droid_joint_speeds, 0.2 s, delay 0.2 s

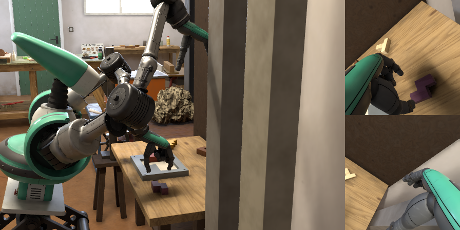R joints 139 43 -65 78 -95 115 -146, 479 -244 435, 0 0 -100, 100 0 0, 96, tips 15 -12 123, 21 106 124, 4 106 125, -13 107 122, -28 104 102. L joints 139 2 -104 111 85 -78 109, 392 -120 78, 0 1 -100, -100 0 0, 36, tips 15 -11 124, 15 -82 125, 6 -43 74, -10 -40 66, -22 -39 59. Torso joints 180. Base. Camera 52 -1394 584, 28 93 -24, 96 -29 0

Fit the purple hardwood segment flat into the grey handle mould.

[0.00, 0.01, 0.00, 0.02, 0.01, 0.00, 0.00, 0.00, 0.000, 0.000, 0.000, 0.000, 0.000, 0.000, 0.000, 0.000, 0.000, 0.000, 0.000, 0.000, 0.000, 0.000, 0.000, -0.03, -0.02, -0.03, 0.02, -0.05, 0.01, 0.05, 0.62, 0.000, 0.000, 0.000, 0.000, 0.000, 0.000, 0.000, 0.000, 0.000, 0.000, 0.000, 0.000, 0.000, 0.000, 0.000, 0.001, 0.000, 0.000, 0.00]
